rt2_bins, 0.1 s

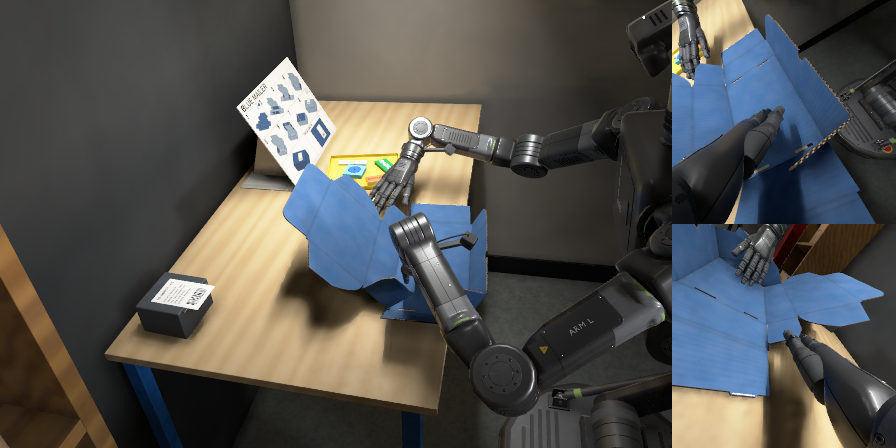R 578 -289 798, 7 24 -97, 32 91 25, 29, tips 56 104 74, 25 143 97, 4 153 102, -18 146 97, -40 123 85. L 435 111 826, -16 30 -94, -11 94 32, 30, tips 55 -104 74, 27 -144 96, 5 -154 101, -18 -145 97, -40 -123 85. Base. Camera 328 971 1649, 27 -78 -57, -96 -27 -9

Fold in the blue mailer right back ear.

0 110 133 130 121 131 123 177 128 128 128 128 128 128 128 128 128 128 128 128 128 128 128 128 128 128 128 128 128 215 128 128 128 128 128 128 128 128 128 128 128 128 128 128 128 128 128 128
